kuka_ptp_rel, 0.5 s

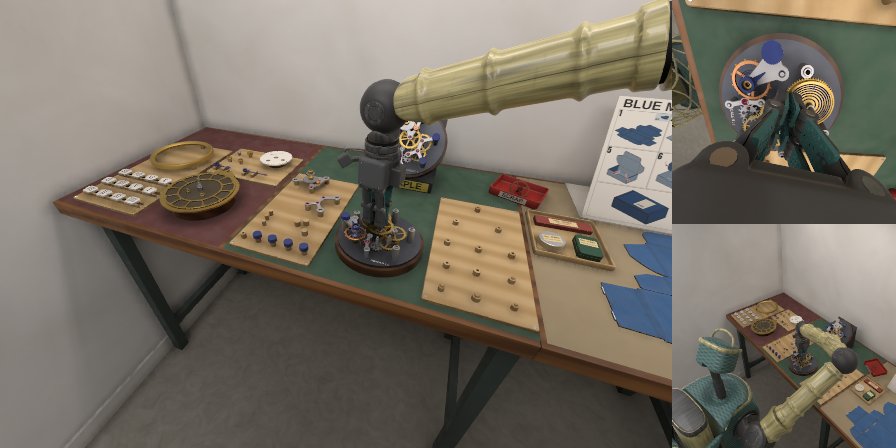R joints 130 22 58 105 -55 -70 0, 669 21 68, 0 -1 -100, 92 -40 0, 3. Torso joints 460. Base. Camera 135 15 453, 78 14 -61, 17 -99 0

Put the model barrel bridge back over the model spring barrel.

PTP_REL {A1 0.28, A2 -0.04, A3 0.15, A4 -0.20, A5 0.37, A6 -0.31, A7 -0.14}
GRIP(17.0)
